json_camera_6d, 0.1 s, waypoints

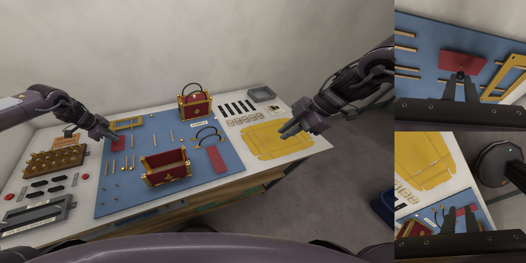R 302 6 480, -34 58 74, -9 77 -64, 17. L -393 28 660, 29 48 83, -44 -70 56, 15. Base. Head 0 50. Camera 588, 0 -64 -77
{"right": {"position": [0.302, 0.006, 0.480], "rotation": [0.936, 0.283, 0.208, -0.090, 0.766, -0.636], "gripper": 0.017}, "left": {"position": [-0.393, 0.028, 0.660], "rotation": [-0.850, 0.526, -0.002, -0.437, -0.705, 0.558], "gripper": 0.015}, "base": [0.000, 0.000, 0.000], "head": [0.001, 0.872]}

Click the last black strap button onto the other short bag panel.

{"right": {"position": [0.302, 0.006, 0.480], "rotation": [0.938, 0.278, 0.208, -0.087, 0.768, -0.635], "gripper": 0.017}, "left": {"position": [-0.393, 0.030, 0.662], "rotation": [-0.850, 0.526, -0.002, -0.437, -0.705, 0.558], "gripper": 0.000}, "base": [0.000, 0.000, 0.000], "head": [0.001, 0.871]}
